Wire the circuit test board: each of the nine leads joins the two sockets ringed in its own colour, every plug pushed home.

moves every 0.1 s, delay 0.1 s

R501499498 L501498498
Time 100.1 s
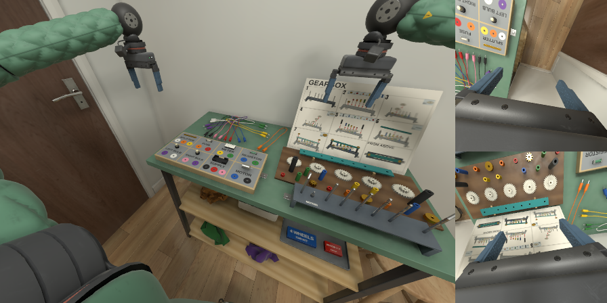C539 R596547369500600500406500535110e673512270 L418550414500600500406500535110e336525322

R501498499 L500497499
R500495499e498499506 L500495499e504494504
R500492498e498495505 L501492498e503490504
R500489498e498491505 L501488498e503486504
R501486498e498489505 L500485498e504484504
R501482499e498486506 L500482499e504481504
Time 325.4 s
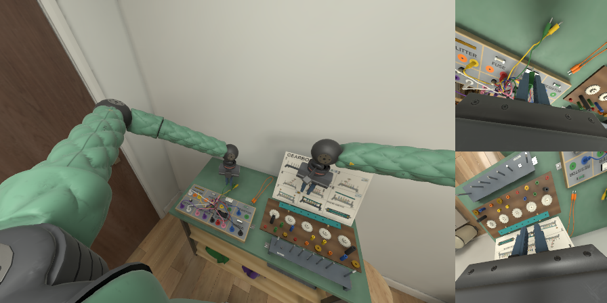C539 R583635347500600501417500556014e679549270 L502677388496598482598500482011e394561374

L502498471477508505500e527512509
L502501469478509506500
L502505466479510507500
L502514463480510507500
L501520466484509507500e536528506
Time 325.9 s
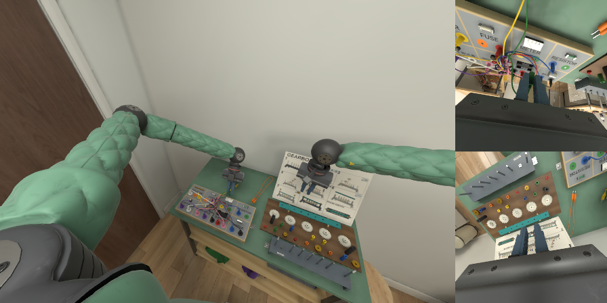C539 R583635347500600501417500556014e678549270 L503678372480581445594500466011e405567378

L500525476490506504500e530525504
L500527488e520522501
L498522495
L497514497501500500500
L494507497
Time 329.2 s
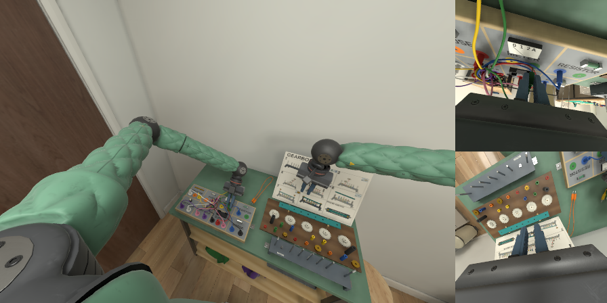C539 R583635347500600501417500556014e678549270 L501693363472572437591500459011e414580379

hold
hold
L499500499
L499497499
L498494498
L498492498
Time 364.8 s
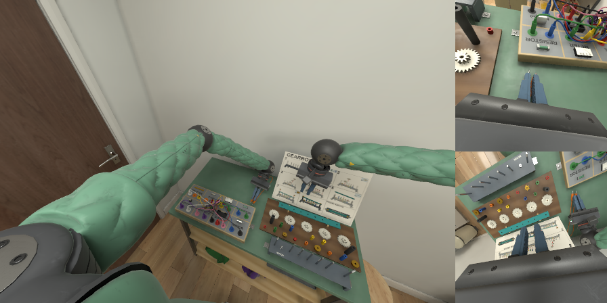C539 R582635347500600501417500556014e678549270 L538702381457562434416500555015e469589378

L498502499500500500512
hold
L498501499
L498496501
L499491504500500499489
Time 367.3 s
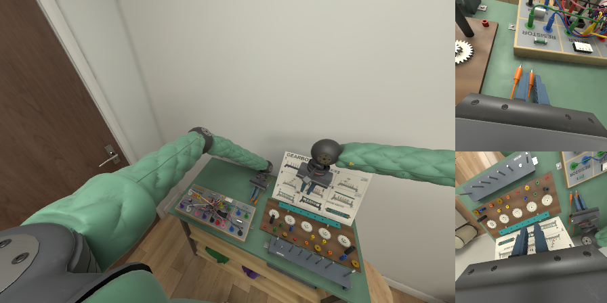C539 R583635347500600501417500556014e678549271 L537704383458562434416499554011e469591378

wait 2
L497488499503500498500e500492502
L496474499507500496500e487476508
L491462502512500492500e472461513
L484458502515500489500e459454513
L479462503518499488500e456455510
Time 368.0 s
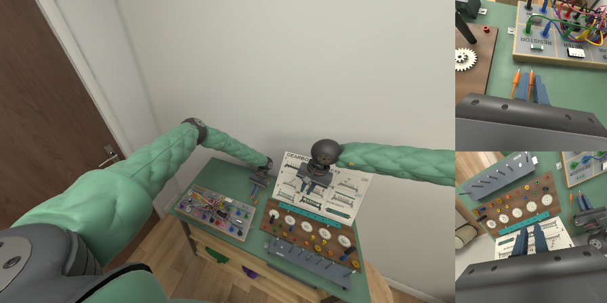C539 R582635347500600501417500556014e677549270 L534693383463573443416499554011e453572383

L477470503519499488500e455460505
L476476504518500488500e452473501
L475480506518500488500e445488497
L471483508519499488500
L467484510519499488500
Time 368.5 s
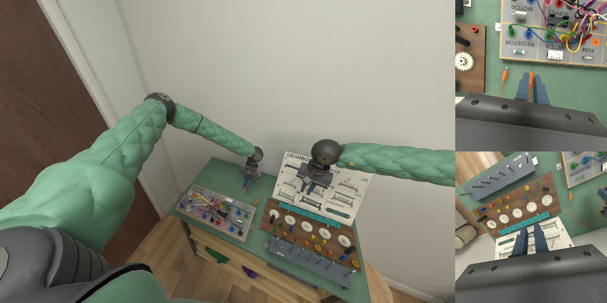C539 R583635347500600501417500556014e678549270 L523680386480593470415500553011e430558384

L464487509519499488500e439498487
L463489509520499488500e436508483
L463493509520499488500e441506481
L463493508520499488500e446503479
L461496504519499489500
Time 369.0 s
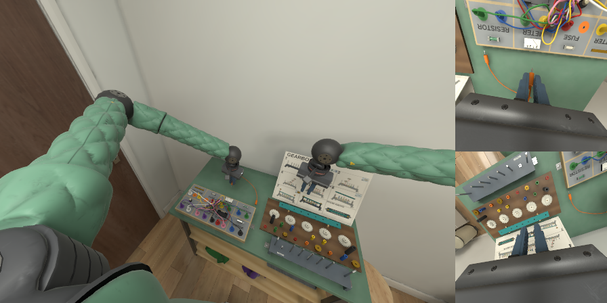C539 R583635347500600501417500556014e679549270 L505674391503600506414500552011e395553375

L458497501520498489500
L459496495520498488500
L459497488519499489500
L459501480518499490500e448521458
L462507475516499491500e458520461
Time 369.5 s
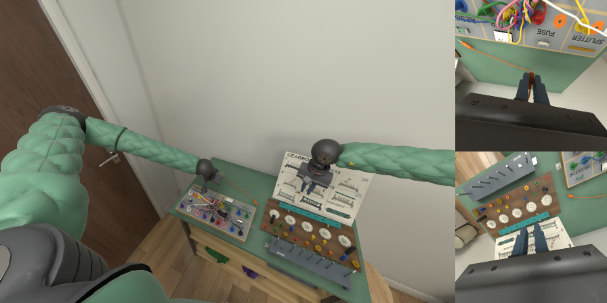C539 R583635347500600501417500556014e679549270 L483673390523588541413500549011e361561355

L470520474510500495500e476520474
L479532478
L489535486501500500500e501523497
L496532493e504524500
L499520497e506515503
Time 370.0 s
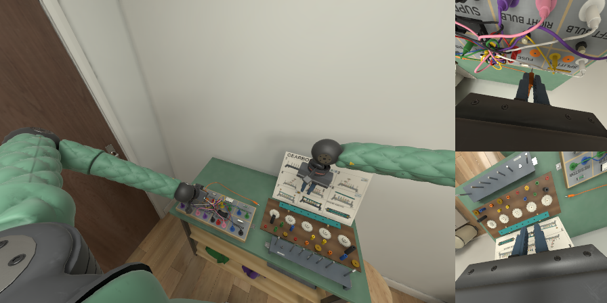C539 R584635348500600501417500556014e680549271 L469685379530579554412500548011e348572341

L499507498
L500502498
L500500498
hold
hold
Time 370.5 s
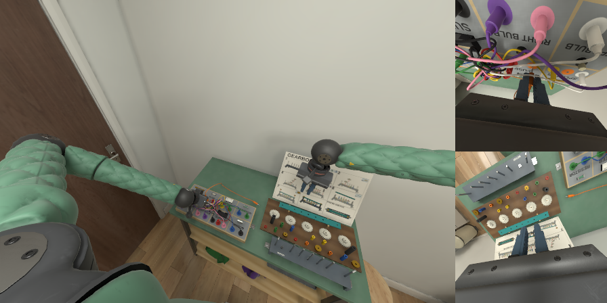C539 R583635348500600501417500556014e679549271 L468692378530579554412500548011e348576341

hold
hold
hold
L502498498
hold
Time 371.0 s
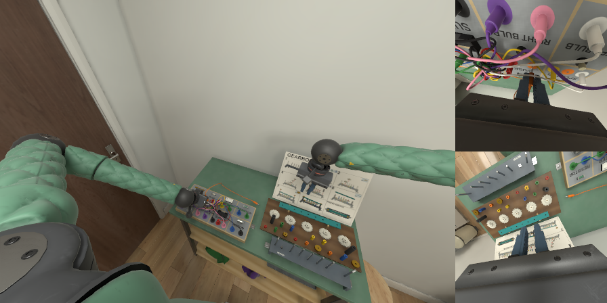C539 R583635348500600500417500556014e679549271 L468692378530579554412500548011e348576341

hold
hold
L501499500
L502500501
L502501500
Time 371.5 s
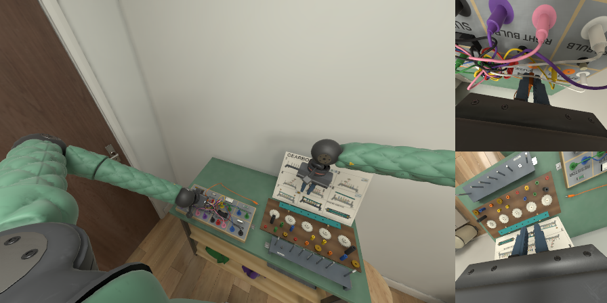C539 R584635348500600501417500556014e679549271 L469692379530579554412500548011e349576341

L501502499
L500503498
L500505498
L501508498
L500511498
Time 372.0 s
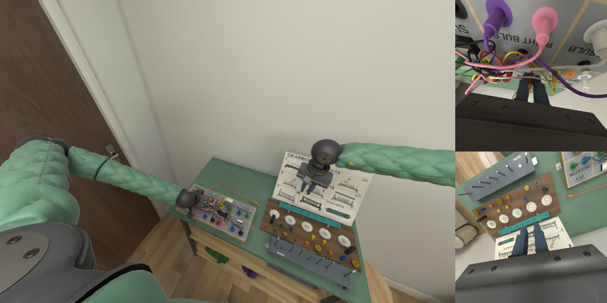C539 R583635348500600501417500556014e679549271 L469694379530578555412500548011e349578342

L500515499
L502515499
L502507499
hold
hold
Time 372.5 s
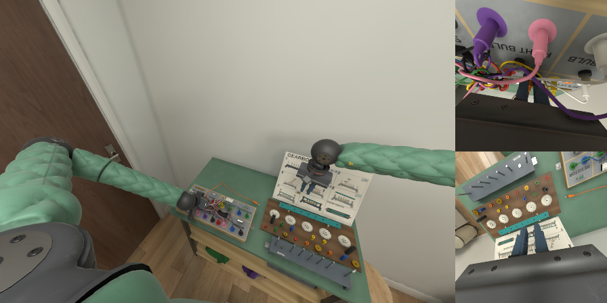C539 R584635348500600500417500556014e679549271 L469698379529578555412499548011e351580343

hold
L502504498
L502505498
hold
hold
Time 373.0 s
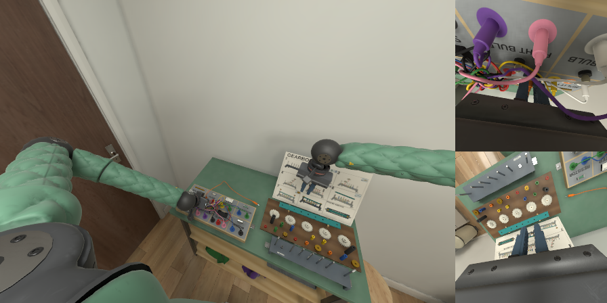C539 R584635348500600501417500556014e679549271 L469698379529578555412499548011e351581343

hold
hold
hold
hold
hold
